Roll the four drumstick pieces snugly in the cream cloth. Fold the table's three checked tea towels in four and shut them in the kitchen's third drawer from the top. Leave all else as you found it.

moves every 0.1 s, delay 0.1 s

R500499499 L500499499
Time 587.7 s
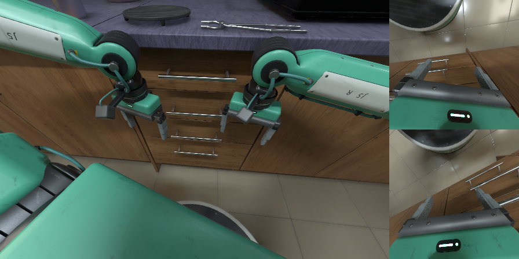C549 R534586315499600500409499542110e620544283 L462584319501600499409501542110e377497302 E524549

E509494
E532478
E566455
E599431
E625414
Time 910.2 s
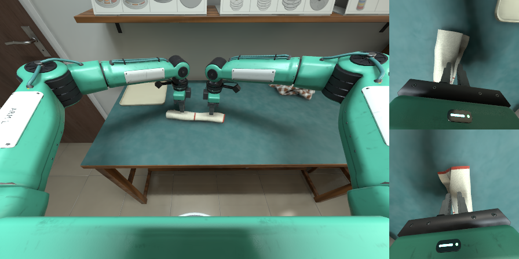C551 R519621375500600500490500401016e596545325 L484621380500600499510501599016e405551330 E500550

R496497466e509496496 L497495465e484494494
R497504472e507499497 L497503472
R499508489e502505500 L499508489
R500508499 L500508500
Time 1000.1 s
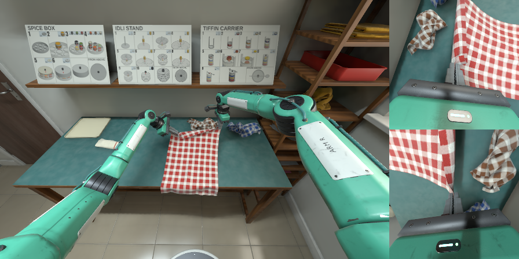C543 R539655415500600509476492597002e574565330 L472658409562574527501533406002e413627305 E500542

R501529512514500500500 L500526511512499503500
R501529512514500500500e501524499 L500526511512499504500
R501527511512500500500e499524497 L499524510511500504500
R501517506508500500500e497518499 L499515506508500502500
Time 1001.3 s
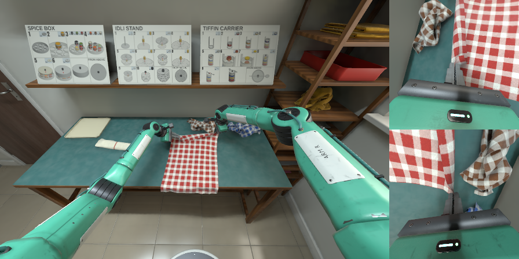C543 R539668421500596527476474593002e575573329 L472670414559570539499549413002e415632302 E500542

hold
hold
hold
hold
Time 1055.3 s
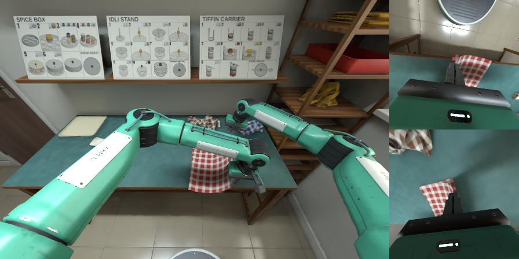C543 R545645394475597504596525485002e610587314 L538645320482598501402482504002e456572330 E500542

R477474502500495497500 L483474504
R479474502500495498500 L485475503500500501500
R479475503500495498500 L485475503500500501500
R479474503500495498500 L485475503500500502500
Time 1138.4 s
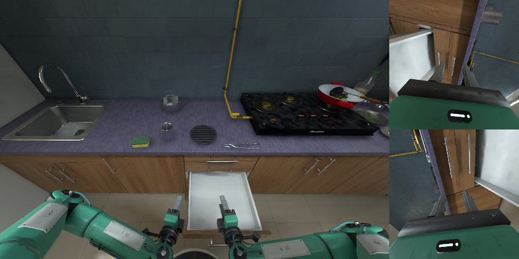C543 R529671312491531595502595469045e624631264 L482671312521531593506405530046e386628291 E500542

hold
hold
B500501498
B499503491
B497507481
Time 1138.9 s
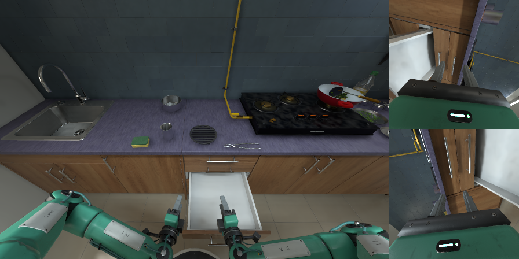C543 R529671312491531595502595469045e624631264 L481671312521531593506405530046e386628291 E500542

B496510470
B495514460
B494517451
B493520443
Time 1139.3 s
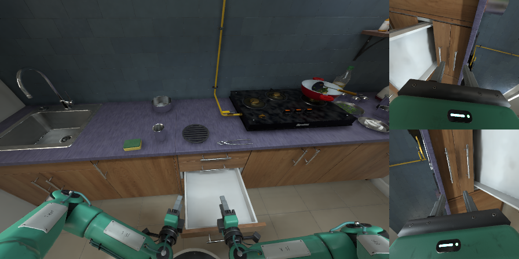C543 R529671312491531595502595469045e624631264 L481671312521531593506405530046e386628291 E500542

R499499499 B493522436
B492524429
B492526424
B491528421
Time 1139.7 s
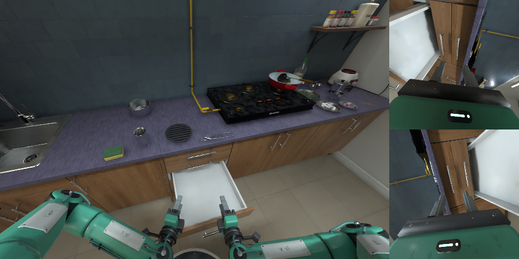C543 R529671312491531595502595469045e624632264 L481671312521531593506405530046e386628291 E500542

B491529419
B491529417
B491528417
B491527419
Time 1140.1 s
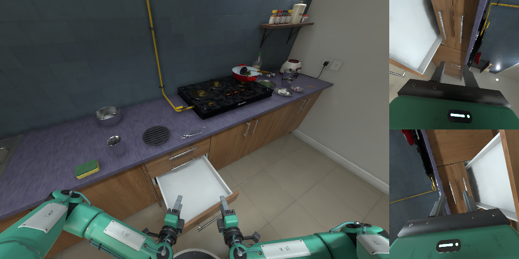C543 R529671312491531595502595469045e624632265 L482671313521531593506405530046e386628291 E500542

B492527423
B492526427
B493523433
B493520440
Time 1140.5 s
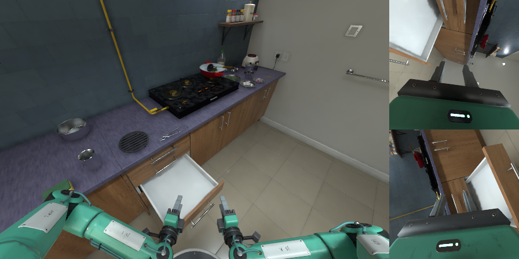C543 R529671312491531595502595469045e624631265 L482671313521531593506405530046e386628291 E500542

B494518448
B495515456
B496512466
B497508477
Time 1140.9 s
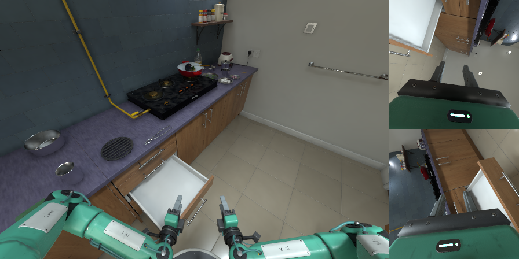C543 R529671312491531595502595469045e624632265 L482671313521531593506405530046e386628291 E500542

B498504487
B499501494
B498501493
B496501486
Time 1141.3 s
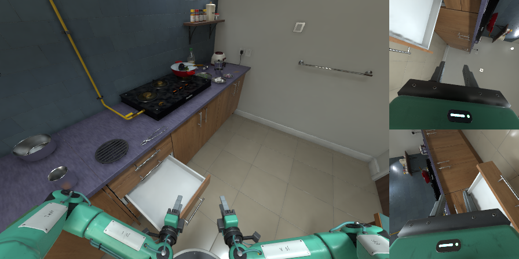C543 R529671312491531595502595469045e624631264 L481671312521531593506405530046e386628291 E500542

B494502477
L500499498 B492503468
B489504460
B487504453
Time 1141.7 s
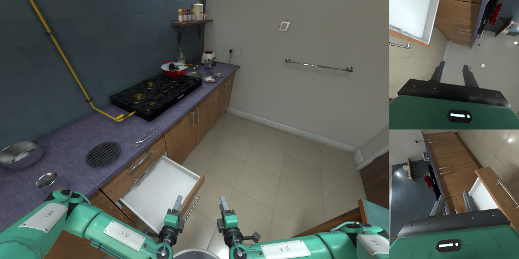C543 R529671311491531595502595469045e624632264 L482671312521531593506405530046e386628291 E500542

B486505446
B484506439
B483507434
B481507429
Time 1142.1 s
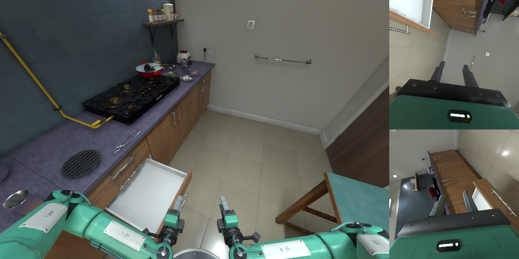C543 R529671311491531595502595469045e624631264 L482671312521531593506405530046e386628291 E500542

B480508424
B479508420
B479508418
B479508416
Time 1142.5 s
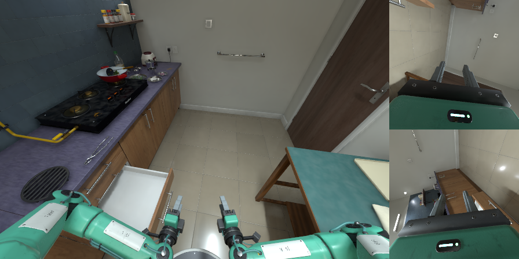C543 R529671312491531595502595469045e624631264 L482671312521531593506405530046e386628291 E500542

B478509415
B478509415
B478509416
B479508418
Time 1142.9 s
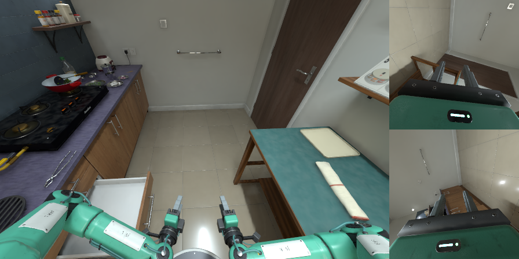C543 R529671312491531595502595469045e624631264 L482671312521531593506405530046e386628291 E500542

B479508420
B480508424
B481508428
B483507433
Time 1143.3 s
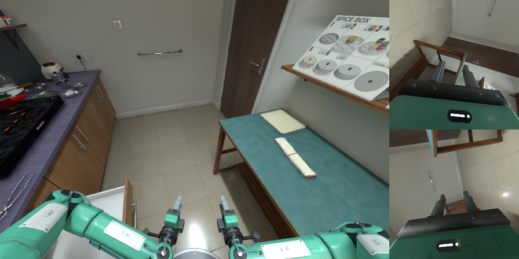C543 R529671312491531595502595469045e624632265 L482671312521531593506405530046e386628291 E500542

B484506438
B485505444
B487504451
B489504459
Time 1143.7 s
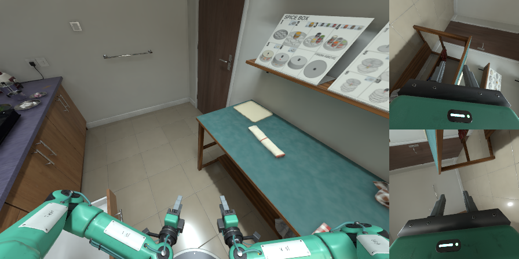C543 R529671312491531595502595469045e624632265 L482671313521531593506405530046e386628291 E500542

B492503467
B494502475
B496501483
B497501491
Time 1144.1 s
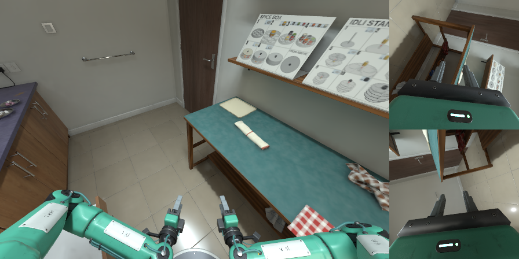C543 R529671312491531595502595469045e624631264 L482671312521531593506405530046e386628291 E500542

B499500494
B500498490
B501496480
B500494469
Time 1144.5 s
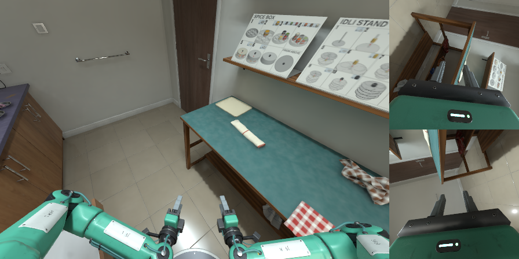C543 R529671312491531595502595469045e624632264 L482671312521531593506405530046e387628291 E500542

B500492459
B500490451
B500489443
B500487435
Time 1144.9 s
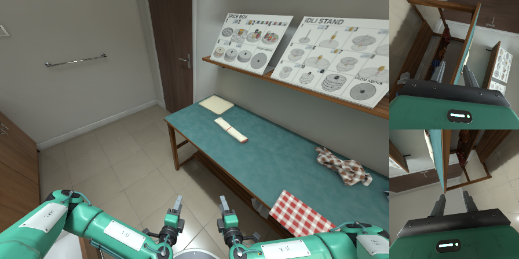C543 R529671312491531595502595469045e624632264 L482671312521531593506405530046e386628291 E500542

B500486429
B500485424
B499485421
B499484418
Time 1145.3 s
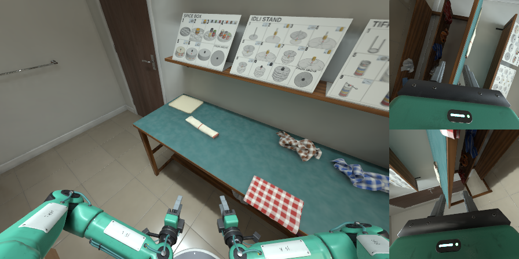C543 R529671311491531595502595469045e624631264 L482671312521531593506405530046e386628291 E500542

B500484417
B500484417
B500484419
B499484422
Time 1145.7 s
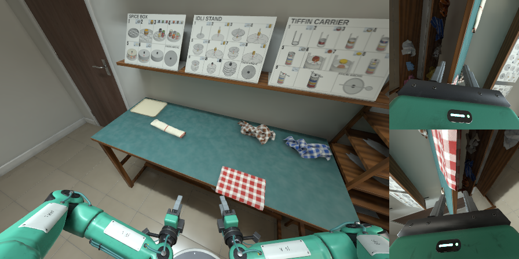C543 R529671311491531595502595469045e624631264 L482671312521531593506405530046e386628291 E500542

B500486426
B500487431
B500488437
B499489445
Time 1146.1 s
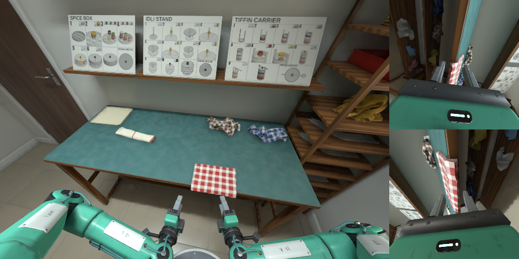C543 R529671311491531595502595469045e624631264 L482671312521531593506405530046e386628291 E500542

B500491453
B500493462
B500494471
B500496482
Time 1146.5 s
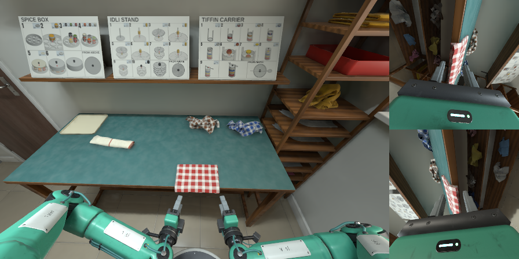C543 R529671312491531595502595469045e624631264 L481671312521531593506405530046e386628291 E500542

B500498492
hold
hold
hold
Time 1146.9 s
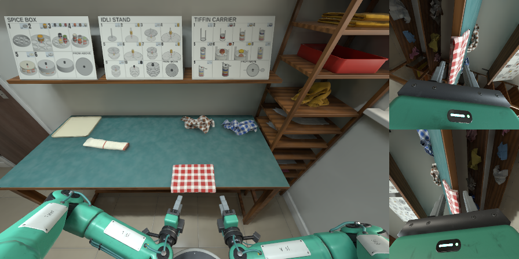C543 R529671312491531595502595469045e624632264 L482671312521531593506405530046e386628291 E500542

hold
R491503507503500500504 L492503507502500500503
R482508515505499500507 L483507514505500500506
R478510519506499500500 L479510518506499500500
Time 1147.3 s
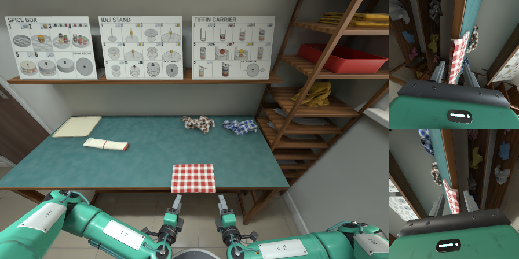C543 R525673315491527596502596473052e620634266 L478673316521528594506404527052e383627291 E500542

R480508519505499499500 L481509518506499500500
R487505519503500499500 L488505519e494491504
R495502521 L495502521e498491508
R500501522 L500500522e500492509
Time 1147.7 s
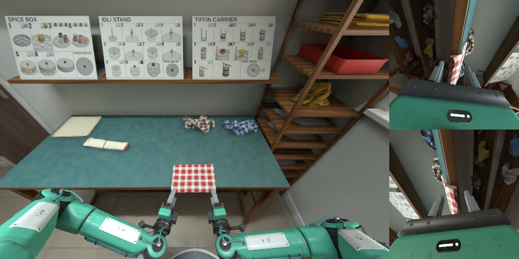C543 R520676324491523597503597478052e614637270 L473676324520522595505403522052e381623292 E500542

R501500521500500500497 L501500521500500500497e501493508
R500497512 L500497512
R500495503500500500497 L500495503500500500496
R500493498 L500493498
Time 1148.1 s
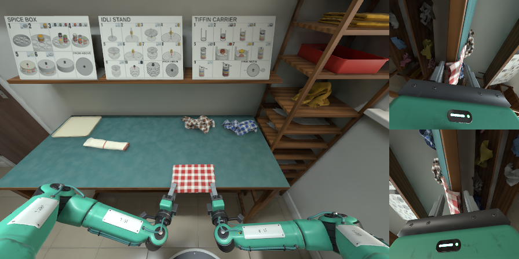C543 R520675329491523597503597477046e614636272 L473675330520523595505403522046e381621294 E500542

R500493498500500500495 L500493498500500500496
R500493498 L500493499
R500493499500500500495e502497504 L500493499500500500494
R500493499e501497504 L500493498
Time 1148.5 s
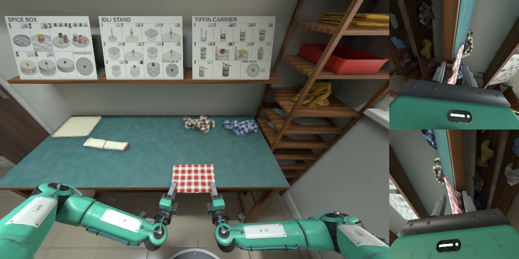C543 R520673329491523597503597477036e615635273 L473673330520523595505403522036e380620294 E500542

R500494498500500500490e501498502 L500494498500500500490
R500498497 L500498498
R500502498501500500490 L500502498501500500490
R500503498 L500503498
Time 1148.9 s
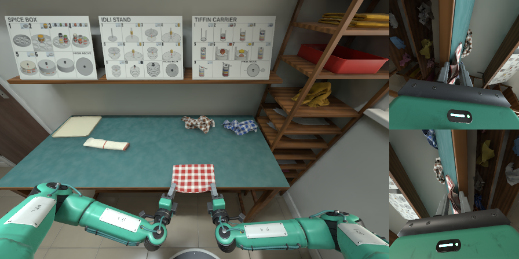C543 R520672329491522597503597478017e615635273 L473672329520523595505403522017e380620294 E500542

R500503498500500501493 L500503498500500500493
R500502498 L501503498
R500502499500500500493 L501502498500500500493
R500501499
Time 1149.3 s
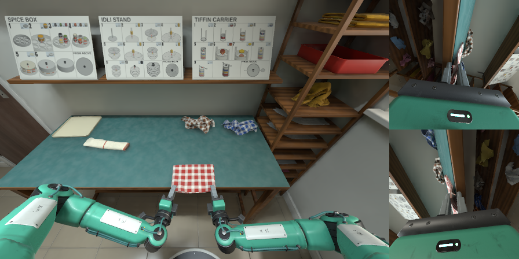C543 R520673328490522597502597478013e615635273 L473673329520523595505403522014e380621293 E500542

R500501499500500500493 L500500499500500500493
R500501499500500500493 L500501499500500500493
R500501499500500500494 L500501499500500500494
hold
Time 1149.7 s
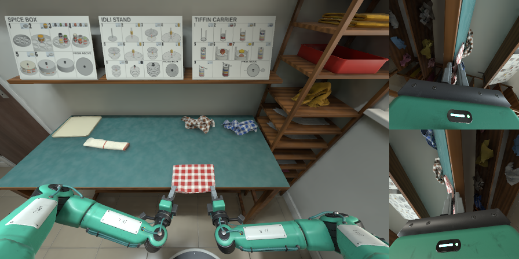C543 R520674328491522597502597478006e615635273 L473674329520523595505403522013e380622293 E500542

hold
hold
R500500499500500500490
hold
hold
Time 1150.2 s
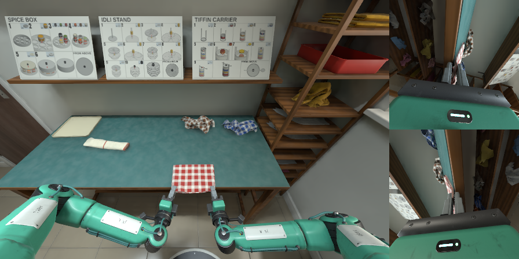C543 R520673328491522597502598479005e615635273 L473674329520523595505403522013e380622293 E500542

L500498499500500500510
L500496499500500500513
L500495499
L500495500
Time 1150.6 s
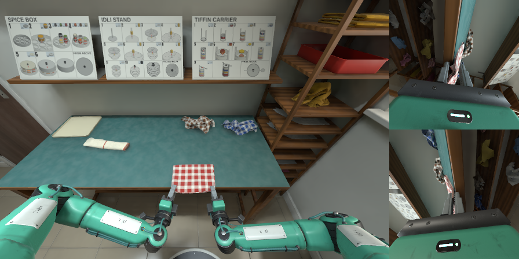C543 R520673328491522597502598479005e615635273 L473673328520523595505403522026e380621293 E500542

L500495499
L500495498
L500495498
L500495499500500500495
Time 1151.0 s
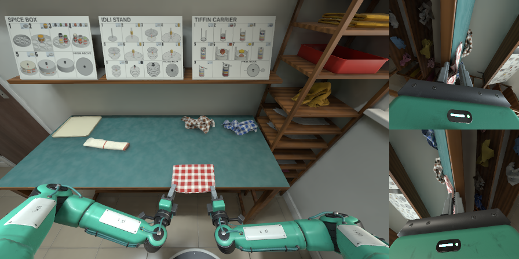C543 R520673328491522597502598479005e615635273 L473671328520523595505403522026e379621293 E500542

L500498499
L500501499501500500493
L500503499
L500503499500500500496
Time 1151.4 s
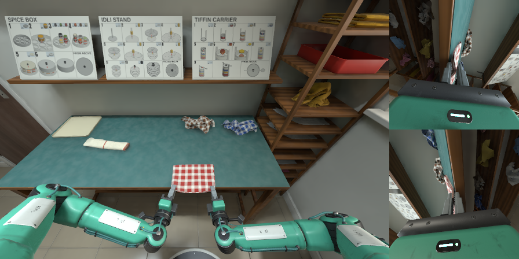C543 R520673328491522597502598479005e615635273 L473671328520522595505403522014e379621293 E500542

L500502499e502499503
L500501499500500500497
L500501500
L500501499
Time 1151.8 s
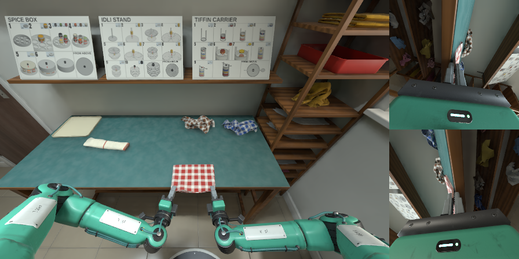C543 R520673328491522597502598479005e614635273 L473672328520522595505403522005e380621294 E500542

L500501499
hold
hold
hold
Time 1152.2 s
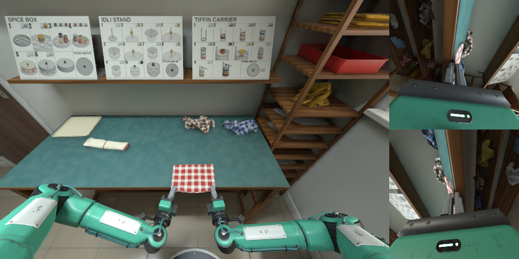C543 R520673328491522597502598479005e615635273 L473673328520522595505403522005e380621293 E500542

hold
R500500499498500500500 L500499500499500500500
R500493500494500500500 L500492501495500500500
R500486501490500499500 L500485502491500500500
R500480502489500500500 L500481502489500500500
R501479502488500500500e506488512 L500480502488500500500
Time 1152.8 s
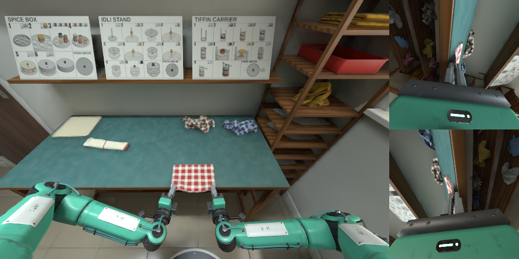C543 R520670329491531595503595469005e616633274 L473669329520531593506405531005e377617295 E500542

R501480502488500500500 L500480502488500500500
R500480503488500500500 L500480503488500500500e493480509
R500478504488500500500 L500479504488500499500e493477511
R500476505487500500500 L500477505487500499500
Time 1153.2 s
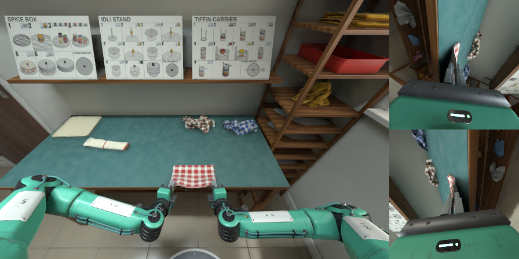C543 R520661330490547588502588453005e618628279 L473661330520547586506412547005e374608298 E500542

R500476506487500500500 L500476506487500500500
R500475506487500500500 L500475507487500500500
R500475506487500499500 L500475507487500500500
R500475506486500499500 L500475506487500500500
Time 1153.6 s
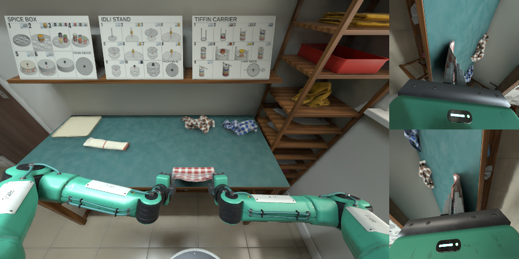C543 R520651333490563577502577437005e618622286 L473651333520563575505423563005e371598302 E500542

R499475505487500500500 L500474505487500500500e497470511
R499473504488500500500 L500473505488500500500
R500473504488500500500 L500473505488500500500
R501475504489500500500 L500475504489500499500
